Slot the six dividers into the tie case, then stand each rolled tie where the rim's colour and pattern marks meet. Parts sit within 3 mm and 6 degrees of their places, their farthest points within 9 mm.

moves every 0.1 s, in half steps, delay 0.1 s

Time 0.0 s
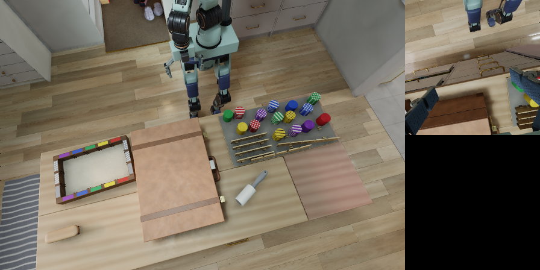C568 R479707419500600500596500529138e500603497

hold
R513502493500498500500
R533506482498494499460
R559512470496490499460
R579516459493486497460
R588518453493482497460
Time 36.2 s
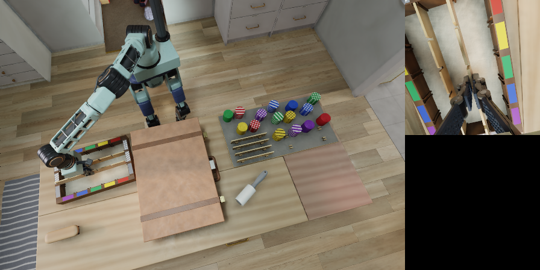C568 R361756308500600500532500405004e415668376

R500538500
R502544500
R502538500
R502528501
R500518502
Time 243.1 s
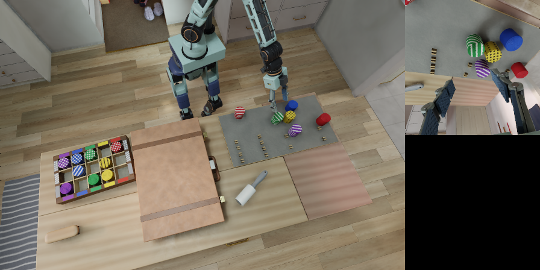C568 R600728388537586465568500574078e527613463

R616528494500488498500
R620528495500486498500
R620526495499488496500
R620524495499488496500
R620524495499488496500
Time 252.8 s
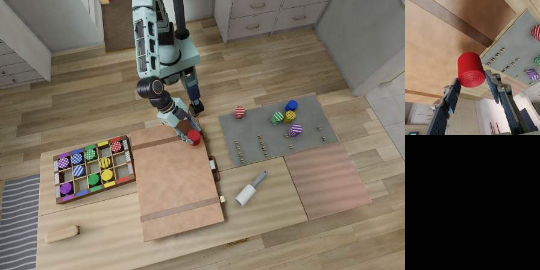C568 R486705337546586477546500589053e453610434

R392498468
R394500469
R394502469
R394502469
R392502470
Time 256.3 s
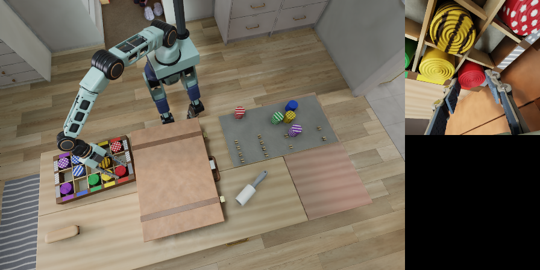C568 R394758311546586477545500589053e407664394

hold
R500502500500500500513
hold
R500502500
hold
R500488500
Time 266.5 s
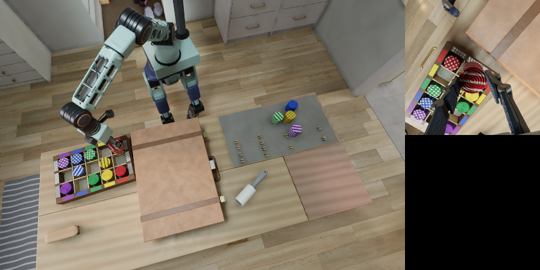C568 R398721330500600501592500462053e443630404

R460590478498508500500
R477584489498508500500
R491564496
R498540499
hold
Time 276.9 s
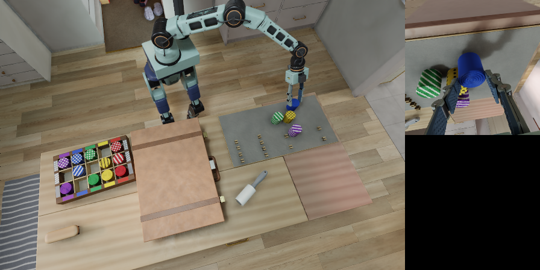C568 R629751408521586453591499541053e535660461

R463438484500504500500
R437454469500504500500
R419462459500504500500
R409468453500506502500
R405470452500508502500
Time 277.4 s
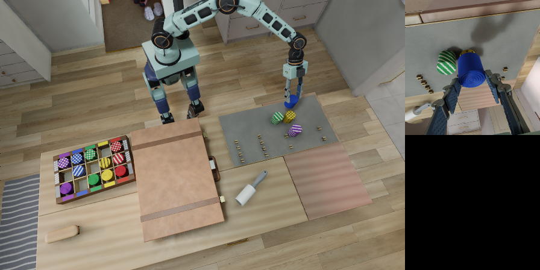C568 R617735402521586453592499539053e525642461

R404472450500508502500
R404472450500508502500
R405472452500506502500
R407472452499506502500
R408470449500508502500
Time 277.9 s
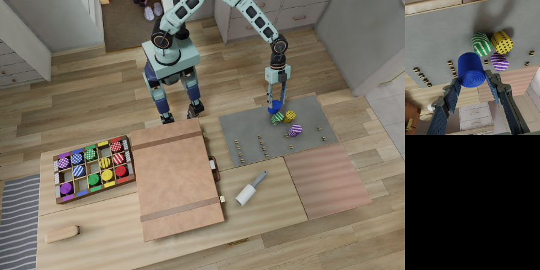C568 R590727389518586452594499533053e509625459

R408470449500510502500
R408470447500508500500
R408470447500508500500
R410468447500510502500
R410468447500510502500
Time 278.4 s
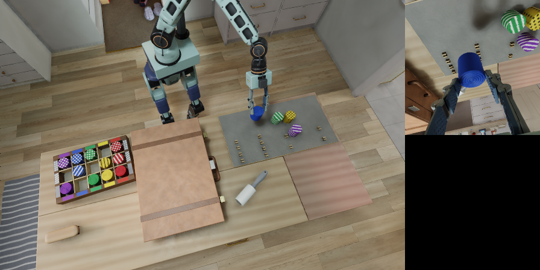C568 R564719375515586451596499526053e493615456

R408468449500510502500
R408468447500510500500
R408470447498510500500
R408474447499512502500
R408476449500512502500
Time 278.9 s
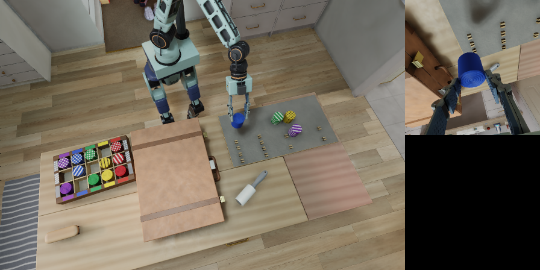C568 R539711361510586449598499517053e479609454

R406478450500512500500
R400482451500512500500
R403484455500512500500
R401488453500512502500
R399490456499512502500
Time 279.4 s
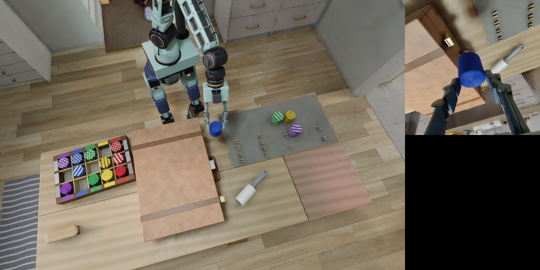C568 R512705348504586449600499506053e469607452

R400492458498512500500
R398494458500514500500
R396496458500512500500
R398500460500512500500
R395502463498512500500
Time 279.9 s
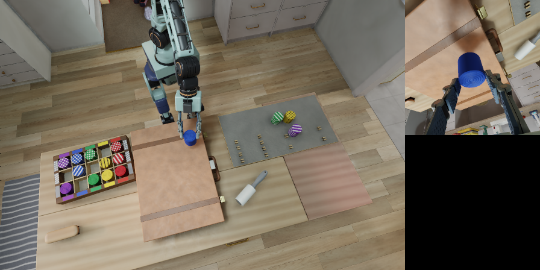C568 R484703336498586449600499495053e464606450

R397502464499512502500
R396504467500512502500
R396506467500512500500
R396510467498512500500
R394512467499512502500
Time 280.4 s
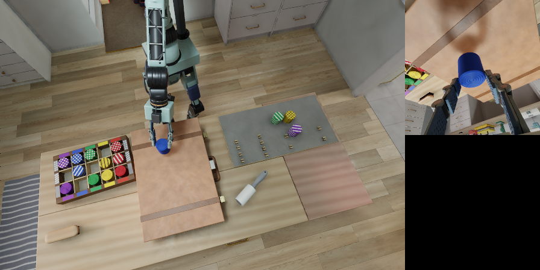C568 R455704327492586450599499484053e462608443

R394512469500510502500
R395516471500510500500
R397520473498510500500
R397522471498510500500
R399524470500510500500
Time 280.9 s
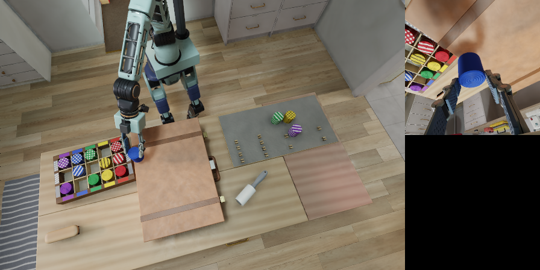C568 R425709319487586451597500474053e456612431

R399526472500508500500
R399530470499508502500
R401532470498508500500
R401534470498508500500
R400536468498506500500
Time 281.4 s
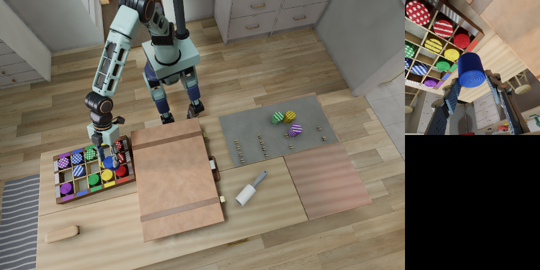C568 R397716311483586452594500466053e446620416

R404538469499506502500
R402540467499506502500
R406540466498506500500
R408542468498506500500e448566454
R408546468498506500500
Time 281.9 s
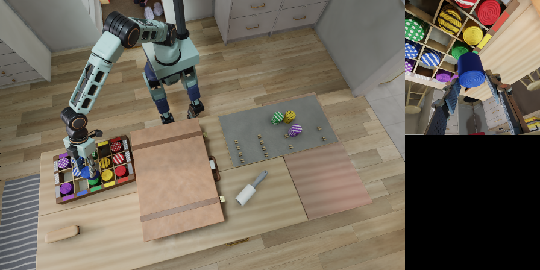C568 R370727303480586453592500461053e430634403

R412550467498506500500
R430548473
R457542483499504502500
R479528490
R495512495
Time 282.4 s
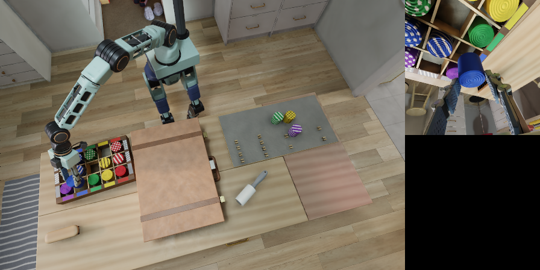C568 R349740296478586454590500457053e417654394

R500502500
hold
hold
hold
R498508500
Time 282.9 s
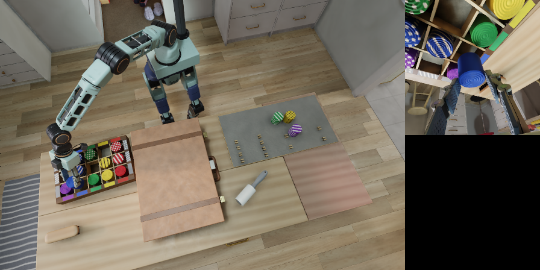C568 R349742295477586454590500456053e416655394

R498516500
R498528500
R500538500
R500548500
R500548500
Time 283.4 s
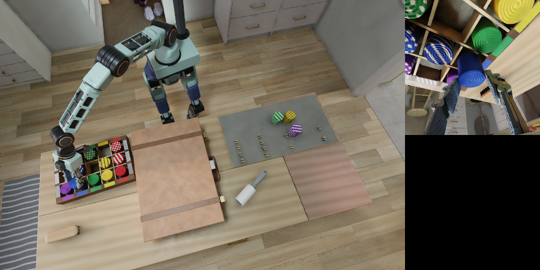C568 R348749295477586454590500456053e415658393

R500540500
R500532500
R500522500
R500516500
hold
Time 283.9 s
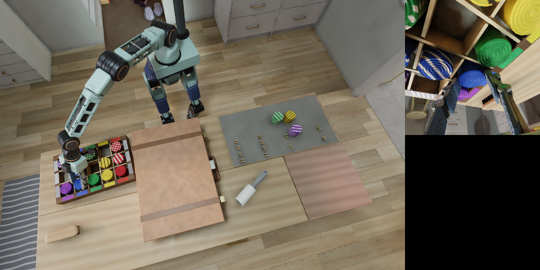C568 R348758295477586453590500456053e414663391

hold
R500500500
hold
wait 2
R500502500500500500513
hold
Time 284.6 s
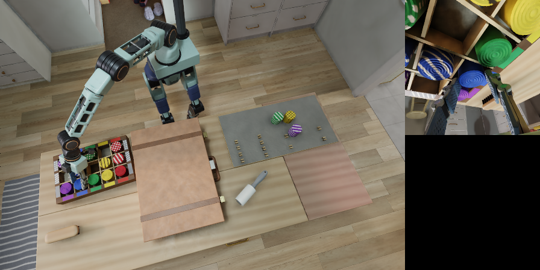C568 R348758295477585453590500456053e414663391

hold
hold
hold
hold
R500492500
R500474500
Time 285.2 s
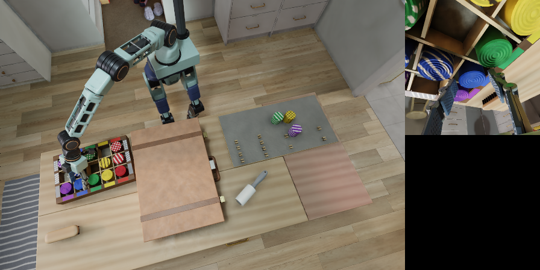C568 R348758295477585453590500456067e414663391

R511458504502498500511
R533446511502496500500
R558438519502494500500
R576440526502492500500
R587446529502490500500
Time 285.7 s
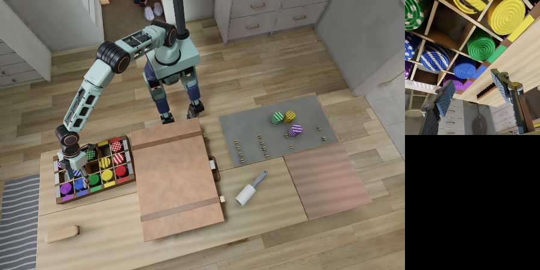C568 R355746297479586453591500459077e419651395

R593450530501488498500
R595452529503488497500
R595456529504488499500
R597460529504488499500
R597462531503488497500
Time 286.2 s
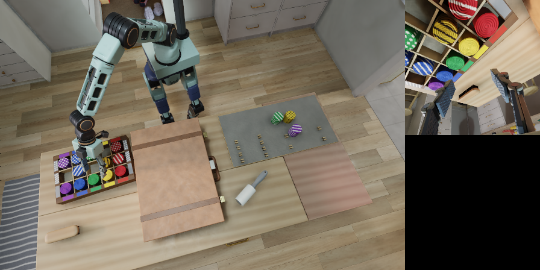C568 R380733305484586452595500469078e432631405

R599464530504488499500
R601468528504486499500
R603472527504484499500
R601476528504484499500
R603478529504484499500
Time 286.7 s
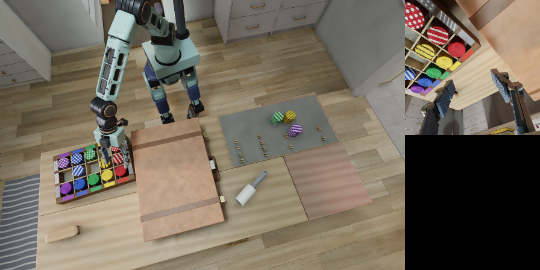C568 R408723313490587452598501481078e445619417

R603482529503484497500
R601486528503484497500
R603488529504482499500
R605492529504480499500
R606494531504480499500
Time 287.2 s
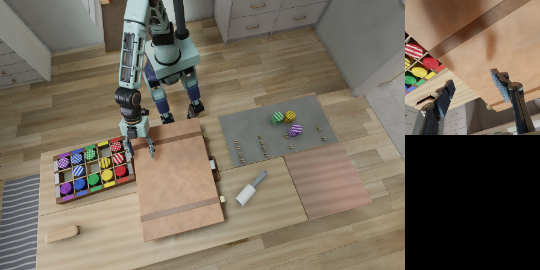C568 R437718321498589454600500496078e453613428

R604498531504480499500
R604500531504478499500
R604502533504478499500
R604502533504478501500
R602504534504478501500
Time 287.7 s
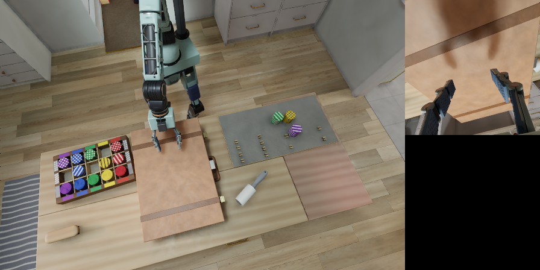C568 R466718329507590457599500516078e459610435

R603506536504478499500
R601508536504478499500
R601510536502478500500
R603512536502478501500
R603514538504478501500
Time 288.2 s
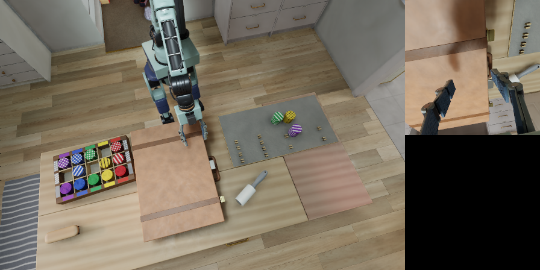C568 R494719338515591462593500536078e464610437

R602514540504478501500
R597516539502480501500
R600518541502480500500
R600518542502480500500e540512495
R598518543502480501500
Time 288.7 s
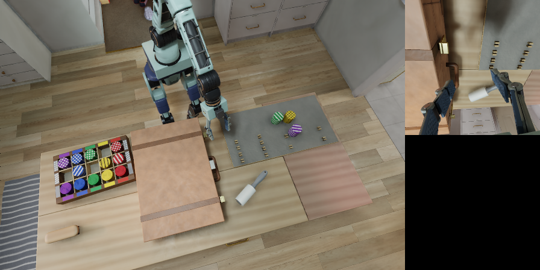C568 R523724349520593468584500554078e472612436

R598520543502480501500
R598520541502482501500
R596520541502484500500
R596522543502484500500
R596522543502484500500
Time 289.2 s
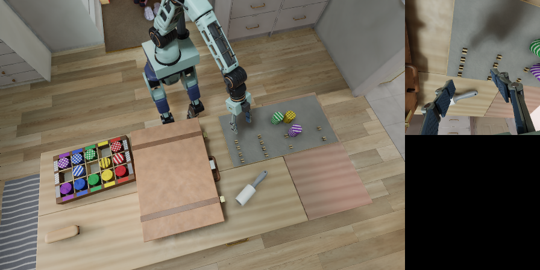C568 R550729360524594474573500568078e484617434

R599522545502484501500
R596522543500486502500
R596522541500486500500
R598522541502486500500
R595520539502488500500
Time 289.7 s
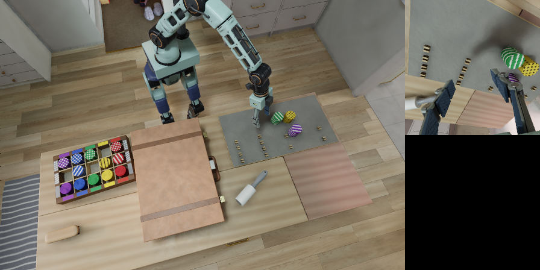C568 R577735372525594479563500578078e499626433

R600520542500488500500
R598522541500488500500
R597524539500490500500
R597526537500490500500
R593528538500490500500
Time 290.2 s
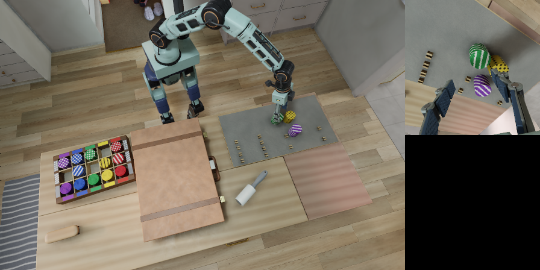C568 R605741383526595483554500584078e515640433

R579530533501492498500
R554532520500494498500
R529526510500496498500
R511514504
R502502500
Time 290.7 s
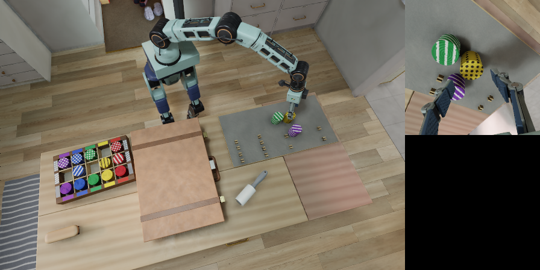C568 R623750390526595485548500588078e527658434

hold
hold
R500510498
R500522498
R500530498
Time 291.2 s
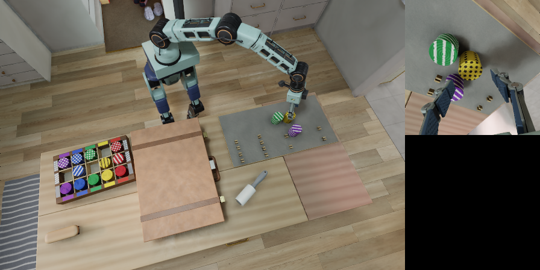C568 R623751390527595485548500588077e527658433

R500530498
R500524500
R500516500
R500508500
hold
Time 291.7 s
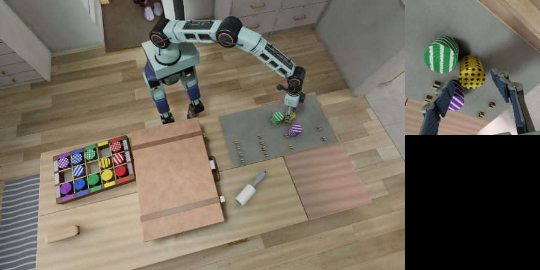C568 R623758390527595485548500588078e528661433

hold
hold
R500500500500500500471
hold
hold
hold
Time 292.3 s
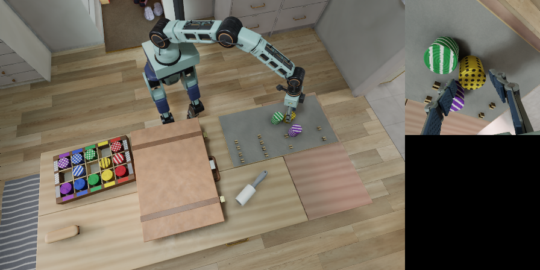C568 R623758390527595485548500588064e528661433

hold
hold
R500488500
R500468500
R500444500
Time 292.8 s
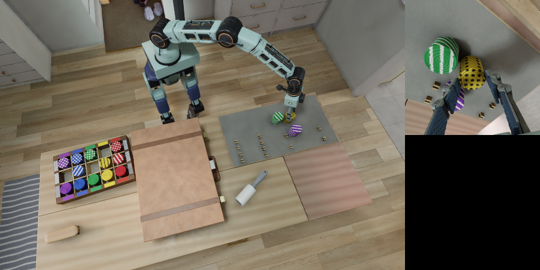C568 R623757390527595485548500588054e528661433

R502424500
R487426497500502500500
R463438492500506500500
R437454484500508500500
R415462477500508502500
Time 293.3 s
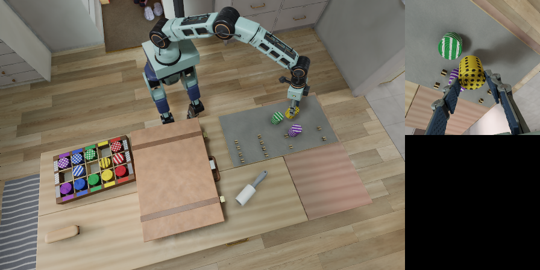C568 R619740389527595485550500587054e523650434

R401466472500510502500
R397470473500512502500
R398472474500512502500
R400474474500512502500
R399474470500514502500
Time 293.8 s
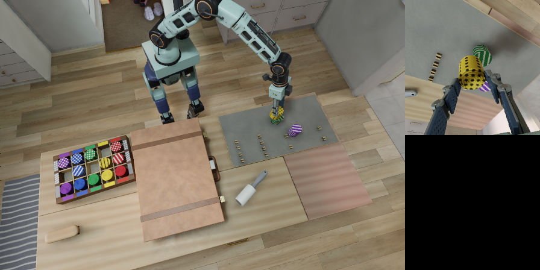C568 R593731382526595482558500582054e506629436

R397474471500516502500
R399472472500516502500
R399472472500516502500
R399472470500516502500
R398472468502516501500
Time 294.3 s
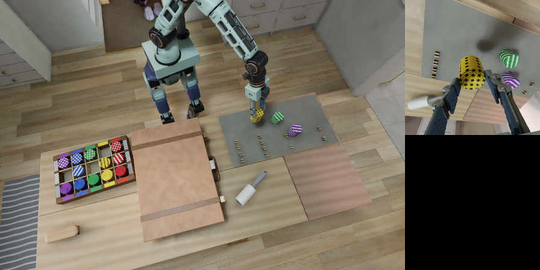C568 R565723375523595478569500573054e488616440

R400472468502518501500
R402470467500520502500
R402470467499520502500
R400470466500522502500
R402472465500522500500
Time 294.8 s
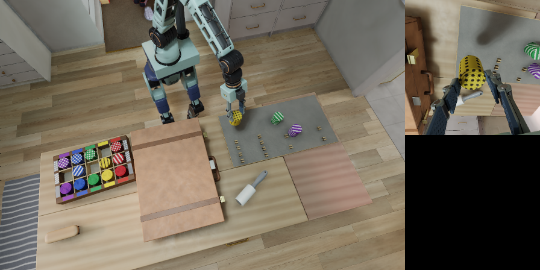C568 R537715366519595475580500559054e474609445

R402474465500522500500
R400478468500522502500
R398480468500524502500
R398482468500524502500
R394482469500524502500
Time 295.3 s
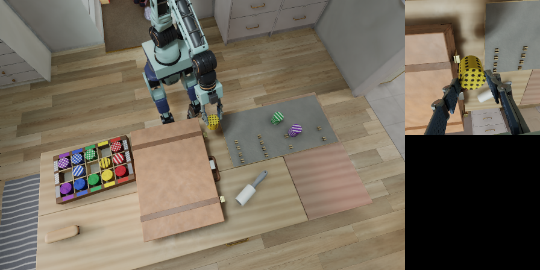C568 R509709358513595472591500541054e464606449

R397486473500524500500
R398486474498524500500
R394488475499524502500
R394490477500524502500
R396492477500524500500
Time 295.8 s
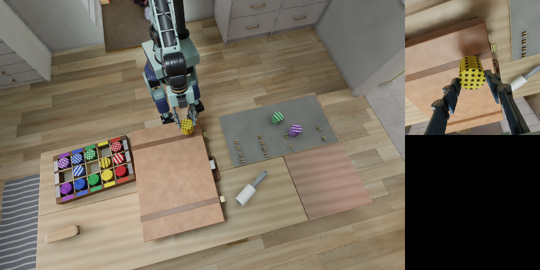C568 R479704350506595469598500519054e458605451

R395494479500524500500
R393496482500522502500
R394498484500522502500
R394502486499520502500
R392506486499520502500
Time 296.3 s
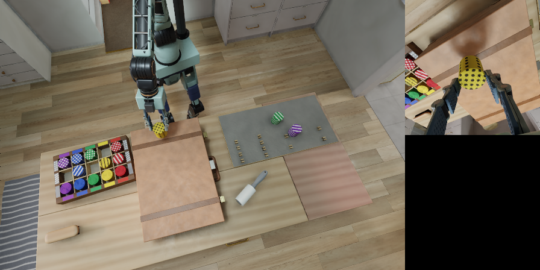C568 R450703345499595470600500497054e455606449

R390510486500520500500
R394516487500518500500e500510463
R397522489499516502500
R397528489499516502500
R395536489500516502500
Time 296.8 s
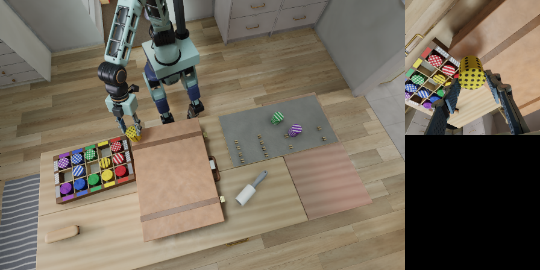C568 R420707342494595470598500480054e453608440

R401542488500516500500
R405546489498514500500
R406552491499514502500
R410558492499512502500
R414562491500512500500
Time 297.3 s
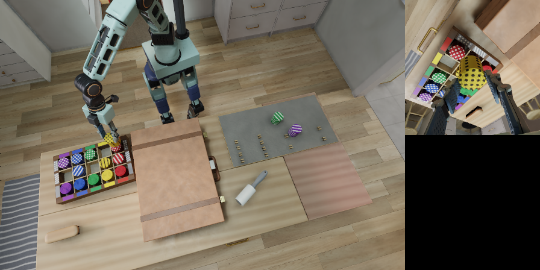C568 R392719340490595471594500466054e447615424

R418566490500512500500
R424572493499510502500
R443564495499508502500
R465552498
R485534497498504500500
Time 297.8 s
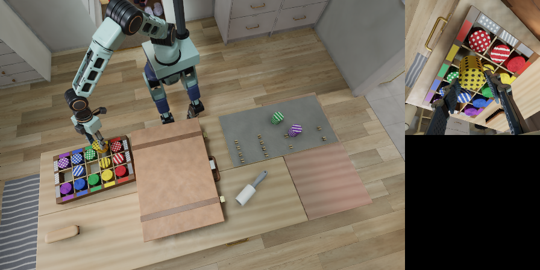C568 R371737338487595473590500457054e435626410

R496514501
hold
R502498500
hold
hold
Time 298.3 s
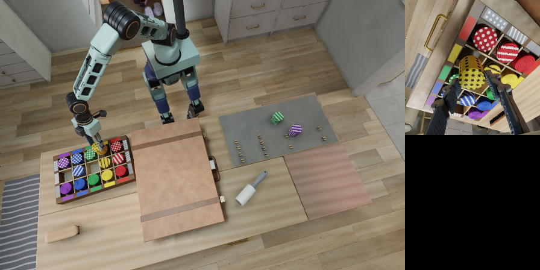C568 R369742338486595472589500455054e433628409

R500508500
R500518500
R500530500
R500538500
R500544500
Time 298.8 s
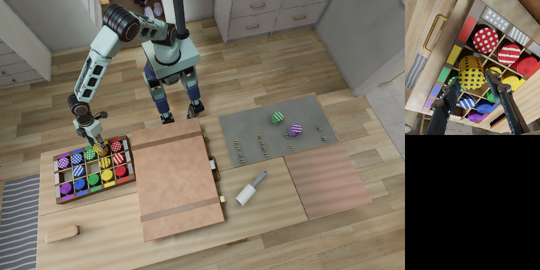C568 R369746338486595472590500455054e432629407

R500548500
R500544500
R498532500
R500522502
R500514500
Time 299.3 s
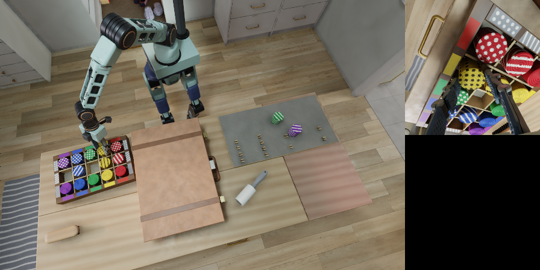C568 R369757338486595472590500455054e428634404

hold
hold
R500500500
hold
hold
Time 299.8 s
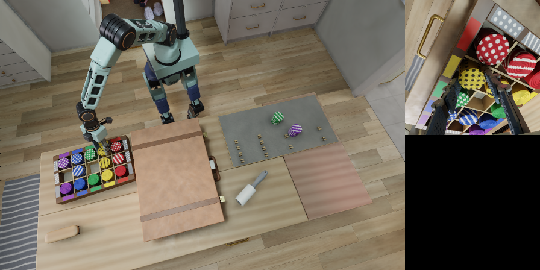C568 R369758338486595472590500455054e427635404

hold
R500502500500500500513
hold
hold
hold
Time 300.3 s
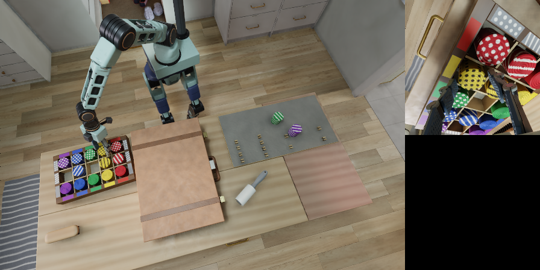C568 R369758338486595472590500455067e427635403

R500492500
R500474500
R511454502502498500511
R529432501502494500500
R550420505502492500500
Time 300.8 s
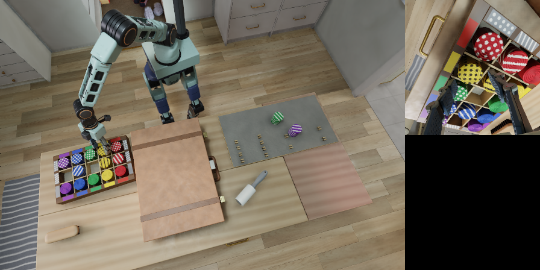C568 R371751338487595472590500457069e429632405

R565420505500492500500
R578424507502490500500
R586428507502490500500
R590434506502490500500
R594440505502488500500
